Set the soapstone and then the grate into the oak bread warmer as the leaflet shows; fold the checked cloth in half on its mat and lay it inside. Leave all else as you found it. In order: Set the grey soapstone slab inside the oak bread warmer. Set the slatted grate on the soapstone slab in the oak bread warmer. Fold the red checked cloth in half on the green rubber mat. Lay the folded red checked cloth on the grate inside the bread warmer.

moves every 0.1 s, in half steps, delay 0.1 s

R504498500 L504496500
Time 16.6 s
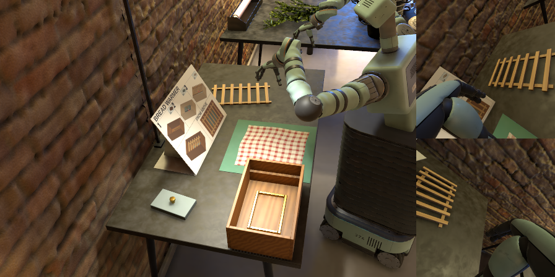C539 R596713673500600500421500561080t513490603i518589604m503590605e672665707 L545716599500600500579500439080t513510603i518411604m503410605e567693513

hold
R502500494494500500500
R501504484486502502500e500508506
R503506474476504503500e502504504 L502498500
R505508462464506503500e504506506
R504508450454510504500e504508508
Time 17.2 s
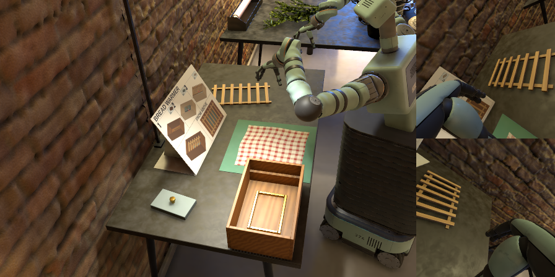C539 R596714669499599490421506562080t513490603i518589604m503590605e673665708 L545716599500600500579499439080t513510603i518411604m503410605e567693513

R506504440444514504500e504514510
R506496430432518502500e506516512
R505488422420524499500e508518514
R505472418410532495500e510516514
R505454420399538488500e511520516
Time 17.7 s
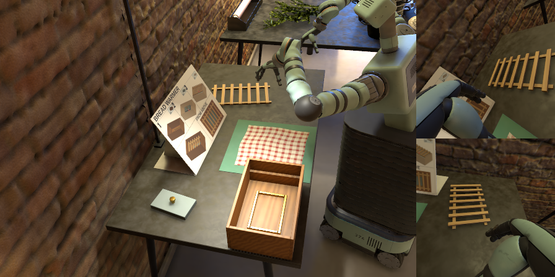C539 R596714650492578438431540560080t513490603i518589604m503590605e675668710 L545716599500600500579500439080t513510603i518411604m503410605e567693513

R499436428389546482500e513526520
R492420444379552474500e515524517
R483406469371556465500e517524517
R474400501364560457500e517526517
R467406533358562451500e517528517
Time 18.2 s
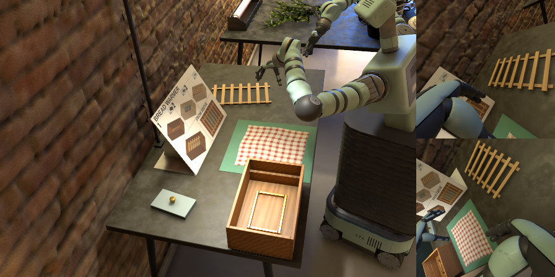C539 R593693632459492409465594507080t513490603i518589604m503590605e679672714 L545716599500600500579500439080t513510603i518411604m503410605e567693513

R460414563356560447500
R457428588356558447500
R458448606358556449500
R466474619358556449500
R478502623360556453500
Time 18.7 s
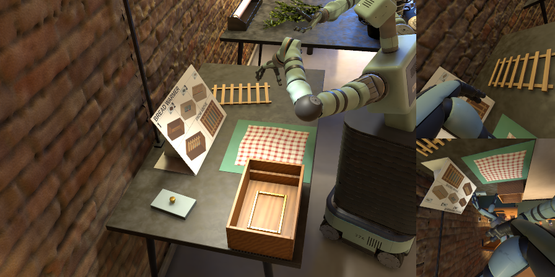C539 R580672653410457499481543412080t513490603i518589604m503590605e683677717 L545716599500600500579500439080t513510603i518411604m503410605e567693513

R492528620366558457500
R506550612375560460500
R519560595383560462500
R533566577393558466500
R542568559403558467500e504510504
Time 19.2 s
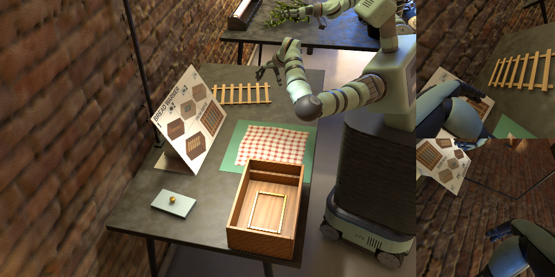C539 R579686688430545555428452450080t513490603i518589604m503590605e687682720 L545716599500600500579500439080t513510603i518411604m503410605e567693513

R550564544415558469500e502510504
R555562530425554469500e502508502
R559554518435550470500e500508502
R556544510447546472500e500508502
R554536504457540476500e502506502
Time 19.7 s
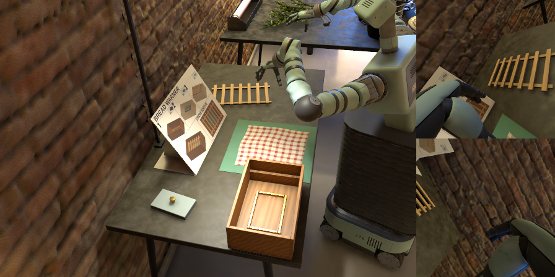C539 R593704697470590531410463521080t513490603i518589604m503590605e688684721 L545716599500600500579499439080t513510603i518411604m503410605e567693513

R550530500465534477500e500508502
R544520498471530479500e498506502
R538516499477524483500e500504500
R530510497484518487500e496504500
R522506497490512490500e496504500
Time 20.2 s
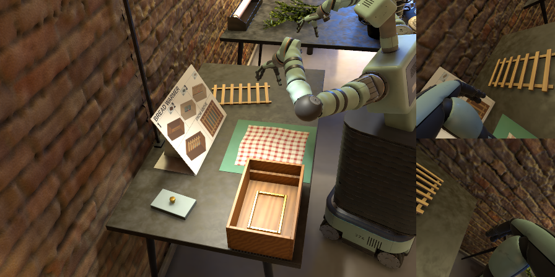C539 R606712697495600505417493556080t513490603i518589604m503590605e690685721 L545716599500600500579500439080t513510603i518411604m503410605e567693513

R512502498494506494500e496504500
hold
R504496500
hold
hold
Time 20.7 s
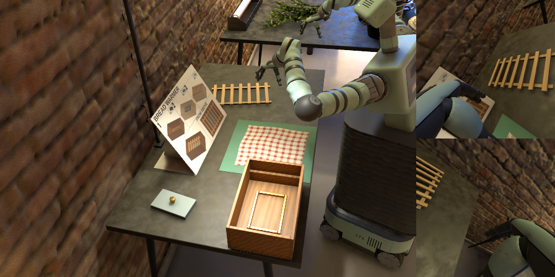C539 R609713696500600500420500561080t513490603i518589604m503590605e690685721 L545716599500600500579499439080t513510603i518411604m503410605e567693513

hold
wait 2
R504496498
R504494498
hold
hold
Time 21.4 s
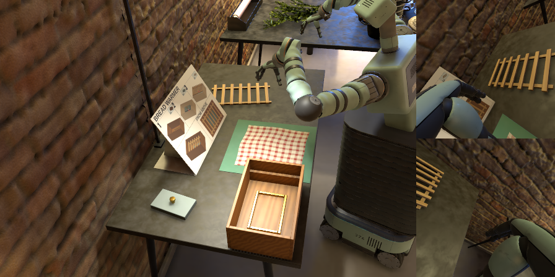C539 R609713696500600500420500560080t513490603i518589604m503590605e690685721 L545716599500600500579500439080t513510603i518411604m503410605e567693513

R502498500
B500501501
B500507504
B499516508
B498526512
B497535517
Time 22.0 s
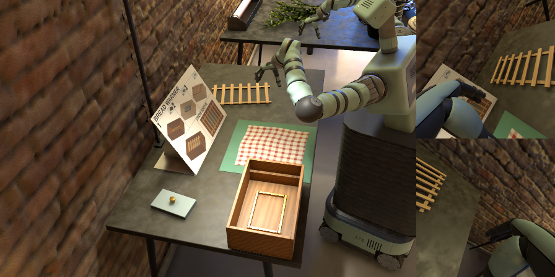C539 R605713692500600499419500559080t513490603i518589604m503590605e687685719 L543716594500600499580499440080t513510603i518411604m503410605e566693509

B496543522
B495549525
B495555528
B494560531
B494564533
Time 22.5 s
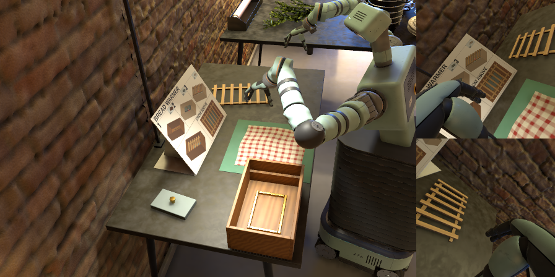C539 R582713660500600500414500551080t513490603i518589604m503590605e662685697 L529716557500600499586500448080t513510603i518411604m503410605e561693477

B494567533
B494568534
B493567534
B493565533
B494562531
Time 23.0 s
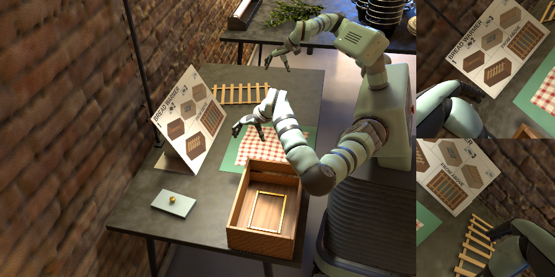C539 R552713609500600500408500539080t513490603i518589604m503590605e624685654 L514716499501600500592499461080t513510603i518411604m503410605e557693421

B495557529
B495551527
B496545523
B497538519
B498529515
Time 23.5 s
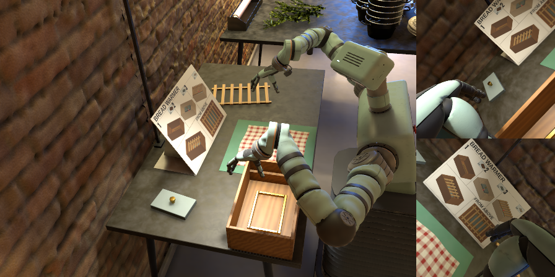C539 R537713575500600500405500530080t513490603i518589604m503590605e607685629 L509716462500600500595500469080t513510603i518411604m503410605e558693391

B498519510
B499510505
hold
hold
hold
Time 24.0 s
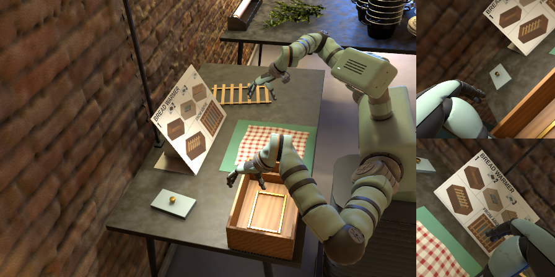C539 R533713565500600500404500528080t513490603i518589604m503590605e600685618 L509716451500600500596500472080t513510603i518411604m503410605e560693379

hold
hold
hold
hold
hold
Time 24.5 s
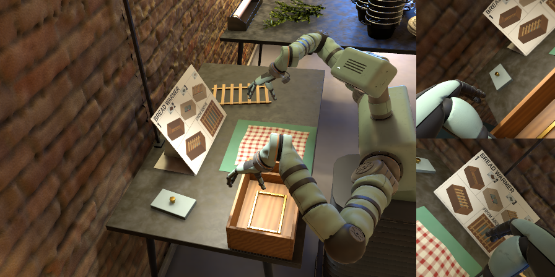C539 R533713565500600500404500528080t513490603i518589604m503590605e600685618 L508716451500600500596500472080t513510603i518411604m503410605e560693379

E492498
E469492
E437483
E404474
E381468
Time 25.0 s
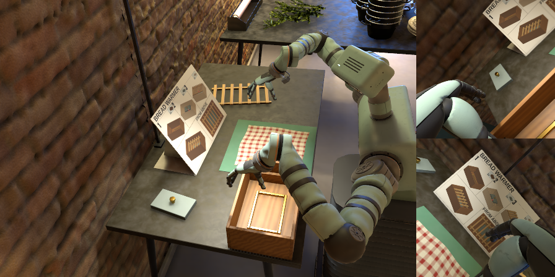C539 R533713565500600500404500528080t513490603i518589604m503590605e600685618 L508716451500600500596500472080t513510603i518411604m503410605e560693379

E372466
E380468
E403474
E438483
hold
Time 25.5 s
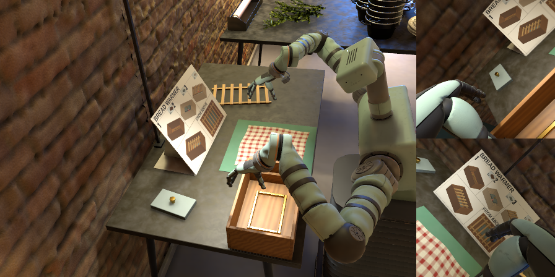C539 R533713565500600500404500528080t513490603i518589604m503590605e600685618 L508716452500600500596500472080t513510603i518411604m503410605e560693379

hold
hold
hold
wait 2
R502504515 L491502505500498500500t500499500i500501500m500501500
R499512535500498500500t500501500i500499500 L477508513500494500500t500498501i500502501m500503500
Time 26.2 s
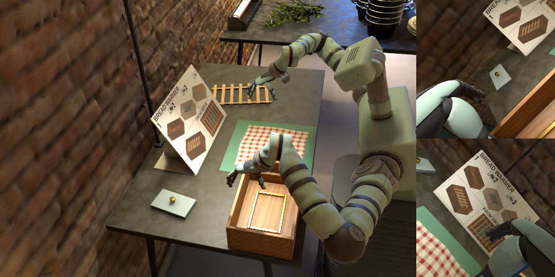C539 R533713565500600500404500528080t513490603i518589604m503590605e600685618 L508716452500600500596500472080t513510603i518411604m503410605e560693379

R496520558500496500500m500499500 L460516523500488500500t500497501m500502500
R496528576500496500500 L448522530500486500500t500495501i500505501m500502500
R495534588500494500500 L439526535499484503500t500496501i500503501
R495536595500494500500m500499500 L433528536499482503500t500493501i500504501m500502500
R496536597501494502500m500499500 L433528536501480502500t500498500i500501500m500502500
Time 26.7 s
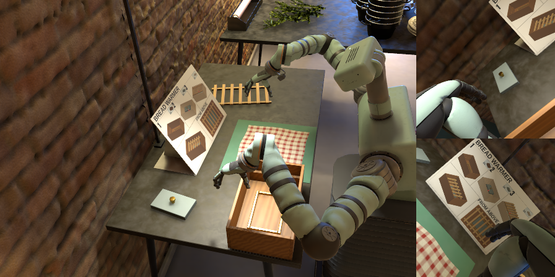C539 R531721584501600499403501523080t513491603i518588604m503589605e613693625 L494723458501600500599499484078t513505605i518416606m503413605e544703391

R496536597501494502500t500501501i500499501m500498500 L433530536501480502500t500496500i500503500m500505500
R496536597500494500500 L433530536499482503500t500497499i500503499m500505500
R493536596500494500500 L431530537499482503500i500505499m500507500
R493536596503494501500 L430530535501480502500t500496500
R495536595503494501500t500501500i500499500m500499500 L430530535501480502500t500494500i500505500m500505500
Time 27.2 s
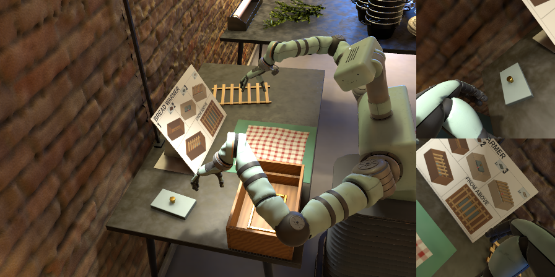C539 R528732612500600499402500518080t513492604i518587605m503587605e623698628 L474732468501600500600499502066t513499604i518421605m504420605e532710408

R495536595501494502500 L432530534499482503500t500494500i500506500m500505500
R495536595501494502500t500501500i500499500m500499500 L432530534499482503500t500495500i500507500m500505500
R495536595503494501500m500499500 L434530533502482503500t500495500i500506500m500505500
R494536594502494499500t500501500i500499500m500498500 L436532532502482503500t500495500i500506500m500505500
R494542589500494500500 L443532528499482503500i500506500m500505500
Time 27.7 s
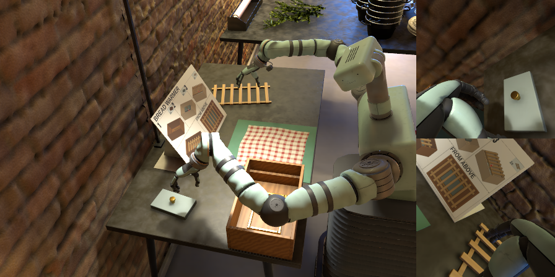C539 R525742636500600500401500513080t513493604i518586605m503586605e622703628 L457740476501600500598499518053t513493604i518429605m504426605e527714425

R492548583501494502500m500499500 L451536523499482503500t500496500m500505500
R496554565503496501500 L458546519501488502500t500496500m500505500
R498558540 L467554515501494502500t499500500m500501500
R499548519 L482550506t500496500i500504500m500501500
R500532504 L495538499t500499500i500501500m500502500
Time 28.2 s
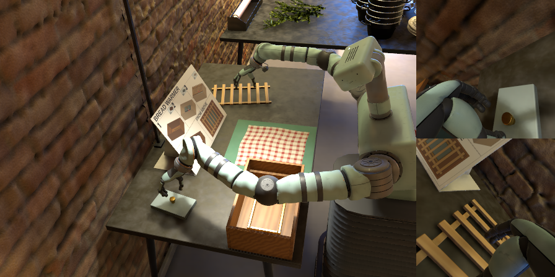C539 R523759658500600499400500508078t513494604i518585605m503585605e613715626 L442753483501600499595499530041t513488604i518435605m504433605e525716446

R501514497 L500520496t500496500i500502500m500502500
Lt500492499i500504500m500504500
L505496497501500502500t499500500i500499500m500501500
Lt500502500
hold
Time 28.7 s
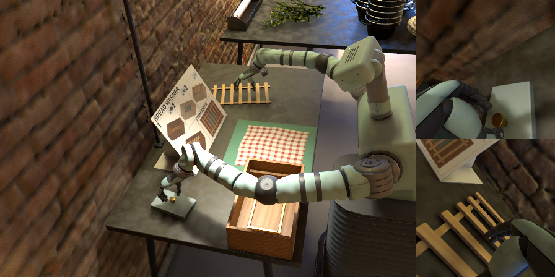C539 R523762658500600500400500508078t513494604i518585605m503585605e612716626 L442758484500600500595500530032t513482604i517439605m504436605e525718446

L502498496
hold
R501496495
R500494493
hold
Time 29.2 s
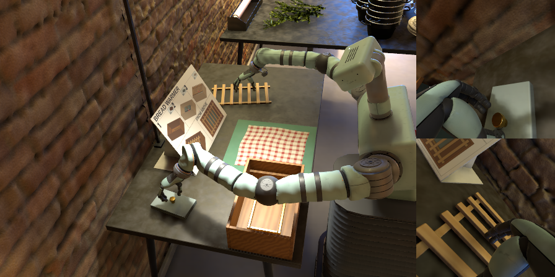C539 R522762658500600500400500508078t513494604i518585605m503585605e612716626 L442758483500600500595500530038t513486604i518436605m504435605e525718446

hold
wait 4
R502508499500498500500 L502508499
R498520501 L500520500
R498524501 L502524499
R502520499 L503522498
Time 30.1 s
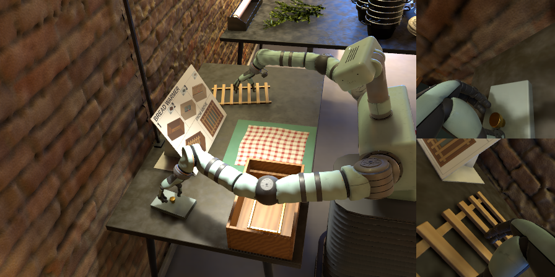C539 R522764658500600500400500508078t513494604i518585605m503585605e611717626 L441760484500600500595500530038t513486604i518436605m504435605e525719447

R502510496 L505512497
hold
hold
Rt500505500i500496500m500497500 Lt500497500i500502500m500503500
Rt500507500i500494500m500495500 Lt500495500i500504500m500505500
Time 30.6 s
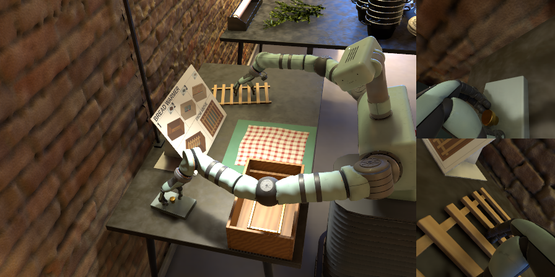C539 R522768658500600500400500508077t513494604i518584605m503584605e611719625 L441764484500600500595500530037t513486604i518436605m504436605e526720447

Rt500507500i500494500m500495500 Li500504500
Rt500507500i500494500m500495500 Lt500496500i500504500m500505500
Rt500507500i500494500m500495500 Lt500496500i500504500m500505500
Rt499507500i500494500m500495500 Lt500496500i500504500m500505500
Rt500507500i500494500m500495500 Lt500496500i500504500m500505500
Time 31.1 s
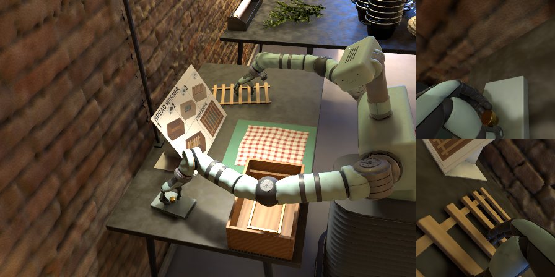C539 R522768658500600500400500508058t513504604i518575605m504576605e611719625 L441764484500600500595500530024t513479604i517442605m504443605e526720447

Rt500501500i500499500m500495500 Lt500496500i500504500m500505500
Rm500495500 Lt500496500i500504500m500505500
Rt500506500i500496500m500499500 Lt500496500i500504500m500505500
Rt500515500i500491500m500498500 Lt500496500i500504500m500503500
Rt501523498i500487499m500495499 Lt500499500i501500500m500501500
Ri500486499m500494499 Lt500495499i500503499m500502499
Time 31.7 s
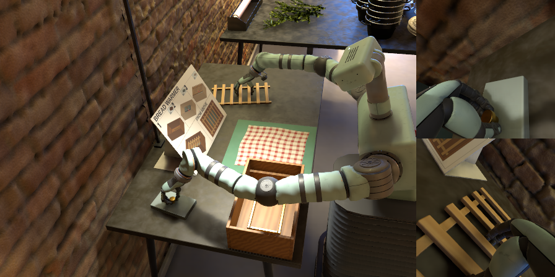C539 R522768658500600500400500508055t513505604i518573605m504574605e611719625 L441764484500600500595500530015t513475605i518447606m504449606e526720447

Rm500493499 Lt501490497i500506498m500504498
Lt501487495i499508497m500505497
hold
Lt501487496i499508498m500505498
hold
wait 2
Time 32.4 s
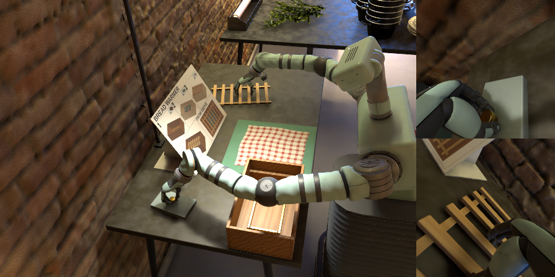C539 R522768658500600500400500508054t513506604i518573605m504574605e611719625 L441764484500600500595500530011t513473604i517449605m503451605e526721447

hold
L504492495
L506490494
L508488493
hold
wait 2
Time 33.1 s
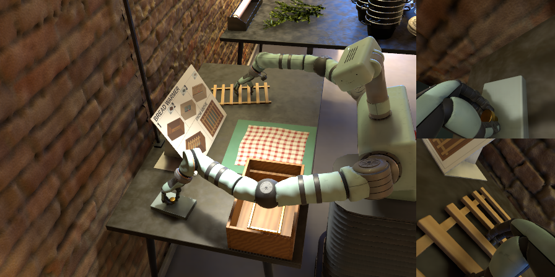C539 R522768658500600500400500508054t513506604i518573605m504574605e611719626 L442764483500600500595500530011t513473604i517448605m503450605e526721445

R503478498 L505476497
R503456498 L505462497
R504428495 L505444497
R504404495e491458501 L507424496
R505390497 L507414496
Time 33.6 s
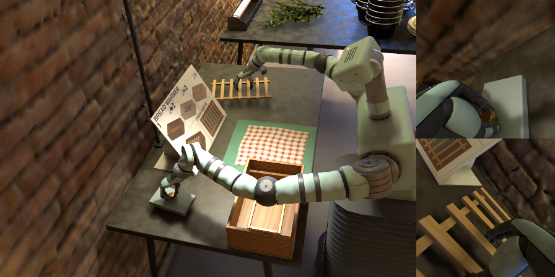C539 R522755658500600500400500508054t513506604i518573605m504574605e612712626 L441753483500600500595500530011t513473604i517448605m503450605e525716445

R502384496 L509418495
R502386496 L518428494500504500500
R502386496 L528440493500510500500
R502384496 L544456488500520500500e500498452
R503384494 L556472484500528500500e503508434
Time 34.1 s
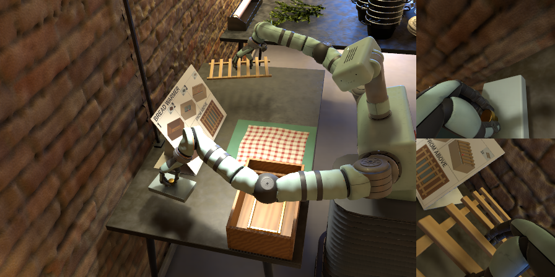C539 R522727658500600500400500507054t513506604i518573605m504574605e609702625 L445738483500600500597500525011t513473604i517448605m503450605e524711442

R505386488 L563482482500532500500e507516429
R508390477 L566486483502532499500e510516434
R511400455501494502500 L567486484501532497500e512510440
R517414433501488502500 L567484484499532498500e514506444
R522442414500482500500 L567484484499532498500t500488496i500509497
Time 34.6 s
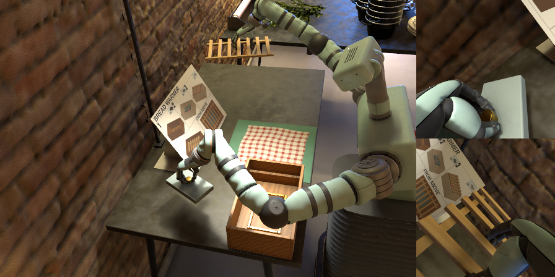C539 R523697649500600500400500503054t513506604i518573605m504574605e604688621 L464735479499600500600501492011t513473604i517448605m503450605e528715418

R522466397500476500500 L565484485501532497500
R522486390498476501500 L565486485501532497500
R524496389498478501500 L564484484502532499500
R524498389497478499500 L564484484502532499500
R523498388497476499500e520496502 L565484485499532498500
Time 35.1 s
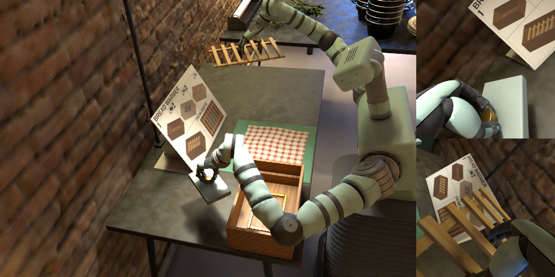C539 R529693624500600501401500484054t513506604i518573605m504574605e613688624 L480733476499600500594501465011t513473604i518449605m503450605e533715407

R523500388498476501500 L564486486499532498500
R524500389497478499500 L564486486501530497500
R524500389497478499500 L565486485501532497500
R523500388497476499500 L564484484502532499500
R523498388497476499500 L565484485502532499500
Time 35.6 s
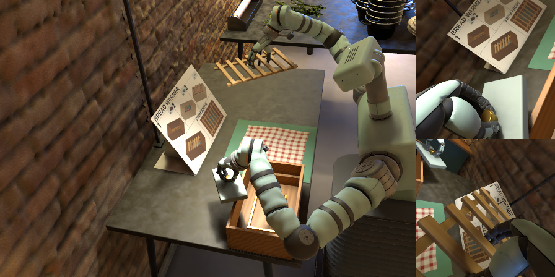C539 R537694591500600501408500462054t513506604i518573605m504574605e617686624 L499730473499600500577501437011t513473604i518449605m503450605e542713393

R523498388498478501500 L564484486499532498500
R524500389498478501500 L564484486499532498500
R522500390497478499500 L564486486502532499500e523504475
R522500397497478499500 L558486488502528499500
R521498407497480499500 L550486490501524497500
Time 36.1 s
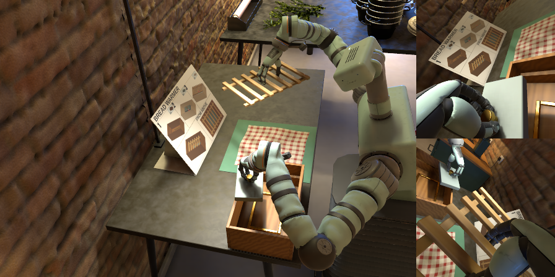C539 R542694565500600501416500446054t513506604i518573605m504574605e610685622 L514729470499600500558500418011t513473604i518449605m503450605e548712387

R517498430497486499500 L538488494501518497500
R512498454498490501500 L525490495500510500500
R508498477 L512492497500506500500
hold
hold
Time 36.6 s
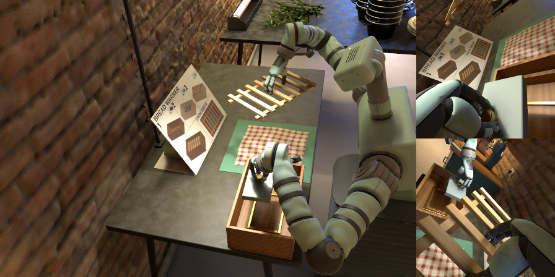C539 R545694551499600501422500438054t513506604i518573605m504574605e602684619 L520728469500600500548500412011t513473604i518449605m503450605e551711383

hold
hold
hold
R505496501 L504492502
R506496503 L504494502
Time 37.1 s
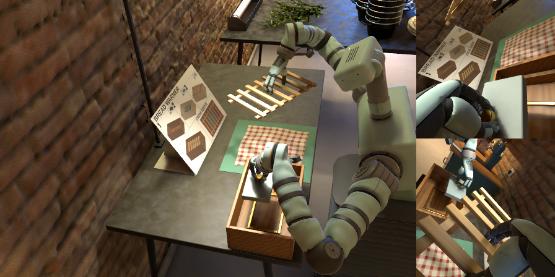C539 R545694551500600500422500438054t513506604i518573605m504574605e602684619 L520728469500600500548500412011t513473604i518449605m503450605e551711383

hold
Rt502521497i499485499
hold
hold
B498501500
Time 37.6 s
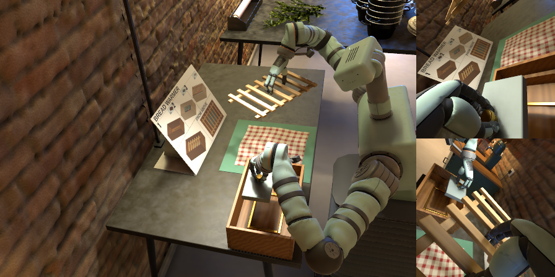C539 R546695551500600500422500438054t513506604i518573605m503574605e603684619 L520728469500600500548500412011t513473604i518449605m503450605e551711384

B489503499
Lt502488496 B479506498
L511488496 B478506498
B487504499
hold
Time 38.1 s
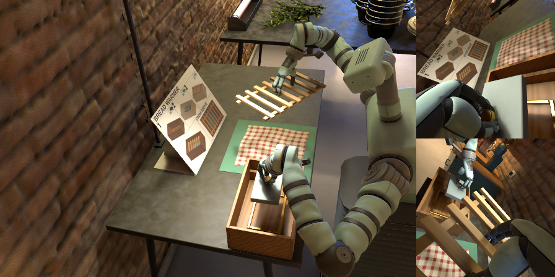C539 R554694547499600501421499438054t513506604i517573605m503574605e610683615 L528727465500600500547501412011t513473604i518449605m503450605e557711380

hold
hold
hold
hold
hold
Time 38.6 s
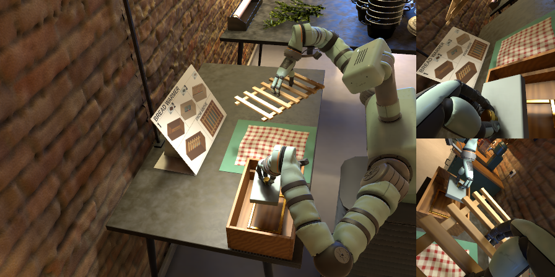C539 R552695548500600500421500438054t514506604i517573605m503574605e610684615 L526728466501600500547500412011t514473604i518449605m503450605e557712380

hold
R498500504t500521498
hold
hold
E514507
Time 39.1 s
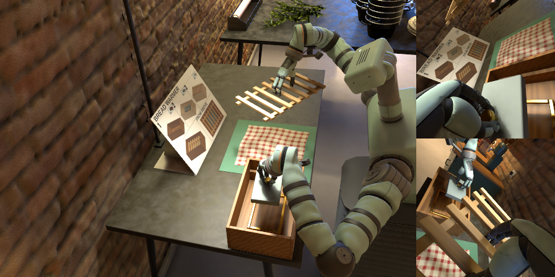C539 R552695548500600500421500438054t513506604i517573605m503574605e610684615 L527728466501600500547500412011t514473604i518449605m503451605e557712380

E541520
E573536
E597547
E603550
E589544
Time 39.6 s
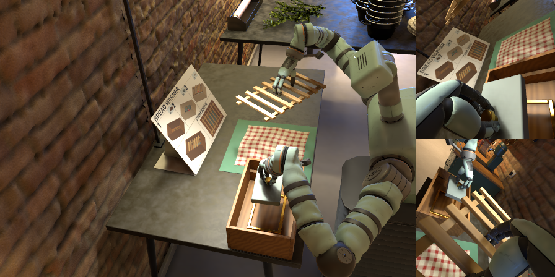C539 R553695547500600500421500438054t513506604i517573605m503574605e610684615 L527728466500600500547500412011t514473604i518449605m503451605e557712380

E558529
hold
hold
hold
Lt500489496i499509496
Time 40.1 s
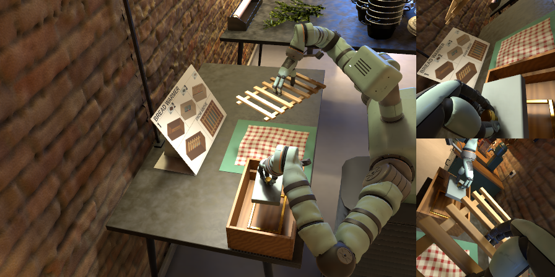C539 R553695547500600500421500438054t513506604i517573605m503574605e610684615 L527728466500600500547500412011t514473604i518449605m503451605e557711380

hold
hold
L504504500
L504520500500502500500
L502540500500504500500
